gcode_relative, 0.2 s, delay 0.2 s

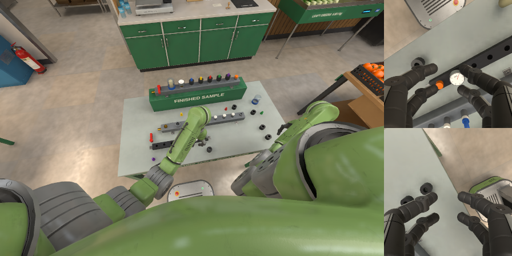R 294 -576 971, 0 0 -100, -89 46 0, 29, tips 18 -23 147, 18 22 146, -18 22 147, -18 -22 147. L 373 -91 958, 0 1 -100, 53 85 1, 31, tips 18 24 146, 18 -23 146, -18 -23 146, -18 23 146. Base. Head -10 62. Camera 96 -14 1646, 46 -8 -88, -18 -98 0

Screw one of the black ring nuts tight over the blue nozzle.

T1 G91 G1 X0.0 Y0.0 Z0.0 A0.0 B0.0 C0.0 S29.4
T2 G91 G1 X-10.7 Y-26.7 Z-24.6 A0.1 B-0.1 C2.2 S31.7
